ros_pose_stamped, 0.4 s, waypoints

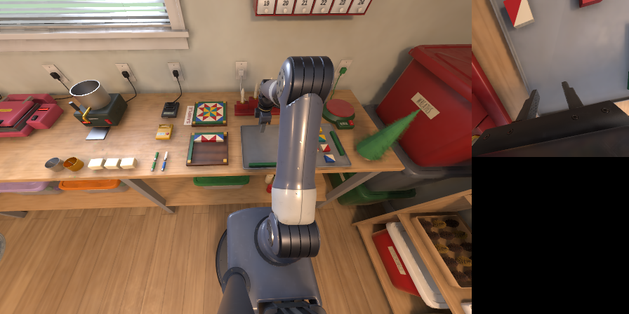R 593 -12 69, 0 1 -100, -100 -3 0, 48. Base. Camera 11 150 687, 54 -3 -84, -5 -100 0
pose: {position: {x: 0.5933, y: -0.0125, z: 0.0692}, orientation: {x: -0.717, y: 0.697, z: 0.001, w: 0.004}}
gripper: {position: 0.0479}
base: {forward: 0.0000, left: 0.0000, turn_left: 0.000}

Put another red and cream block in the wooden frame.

pose: {position: {x: 0.6087, y: -0.1446, z: 0.0598}, orientation: {x: -0.726, y: 0.688, z: -0.001, w: 0.005}}
